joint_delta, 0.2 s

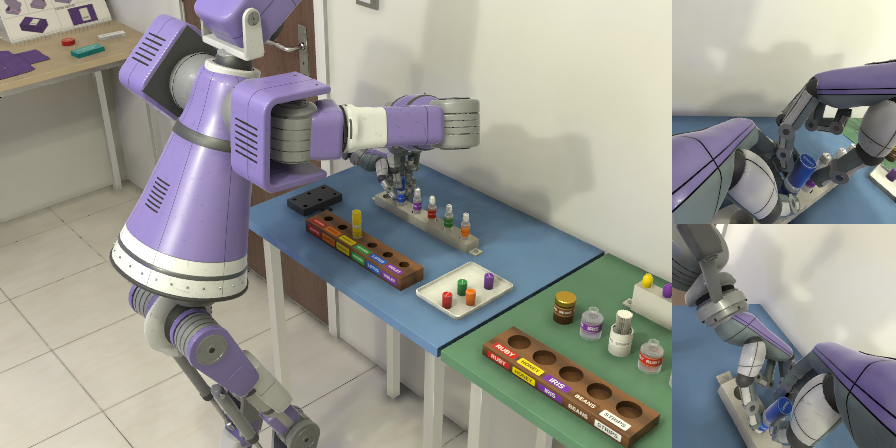R joints 104 25 -110 102 42 -53 73, 500 15 907, 0 -1 -100, 90 43 -1, 20, tips 14 30 123, 24 65 125, 6 64 125, -10 43 56. L joints 62 36 -65 73 125 -35 -14, 505 21 869, -33 -78 -53, -92 39 0, 14, tips 15 -30 124, 24 -59 125, 6 -59 125, -10 -43 56. Torso joints 479. Base. Camera -742 -1316 1868, 53 68 -51, 78 -63 -3

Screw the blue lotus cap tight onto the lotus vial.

R563508420458646709240501t500499501i500500500m500500500r500499505 L500500501500501499500486t501489497i499507497m500505498r500500500 B500500500
